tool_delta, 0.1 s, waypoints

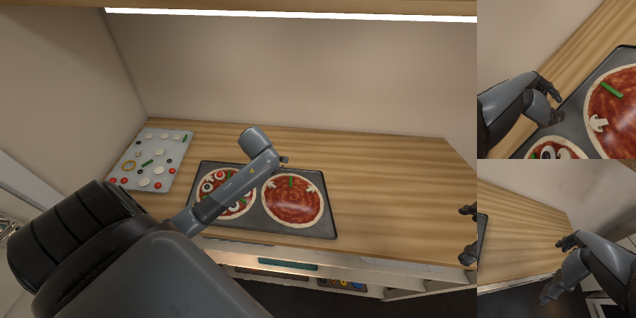R 446 358 129, 0 100 0, 71 0 71, 96, tips 17 -13 122, 29 106 123, 6 107 125, -18 107 121. L 96 527 455, 1 100 0, -34 0 -94, 7, tips 17 -29 123, 25 -62 124, 6 -43 74, -13 -40 65. Base. Head 38 48. Camera 1452, 0 74 67, 100 0 0

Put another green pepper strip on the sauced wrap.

R500500500500500498500 L408504500500499466502t500501501i500498501m500499501r500500501 B500500501 E496501
